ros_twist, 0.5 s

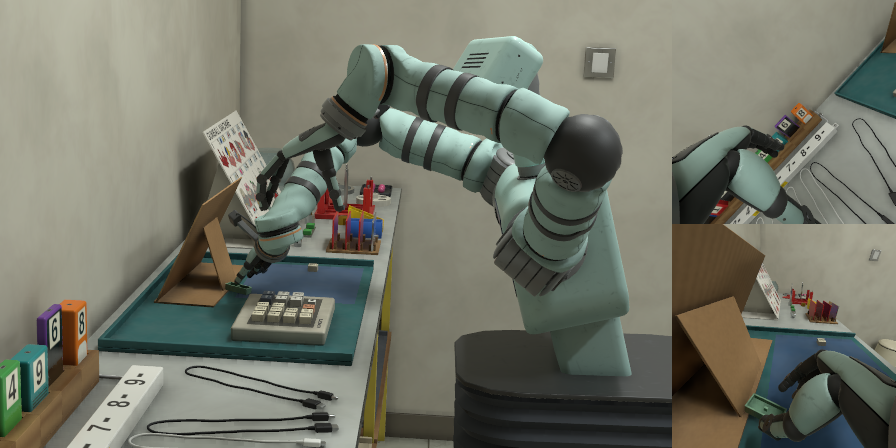R 615 -251 44, 60 -22 -77, -35 -94 0, 20, tips 13 16 105, 13 62 105, 6 36 63. L 439 350 316, 0 0 -100, -100 0 0, 81, tips 13 10 103, 18 -89 104, 3 -90 105. Base. Camera 269 1816 616, 8 -97 -22, -100 -9 3

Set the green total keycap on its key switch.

right_twist: {linear: {x: 0.000, y: -0.002, z: -0.041}, angular: {x: 0.00, y: 0.00, z: 0.00}}
right_gripper: {position: 0.021}
right_thumb: {thumb_x: 0.000, thumb_y: 0.000, thumb_z: 0.000}
right_index: {index_x: 0.000, index_y: 0.000, index_z: 0.000}
right_middle: {middle_x: 0.000, middle_y: 0.000, middle_z: 0.000}
left_twist: {linear: {x: 0.000, y: 0.000, z: 0.000}, angular: {x: 0.00, y: 0.00, z: 0.00}}
left_gripper: {position: 0.081}
left_thumb: {thumb_x: 0.000, thumb_y: 0.000, thumb_z: 0.000}
left_index: {index_x: 0.000, index_y: 0.000, index_z: 0.000}
left_middle: {middle_x: 0.000, middle_y: 0.000, middle_z: 0.000}
cmd_vel: {linear: {x: 0.000, y: 0.000}, angular: {z: 0.000}}
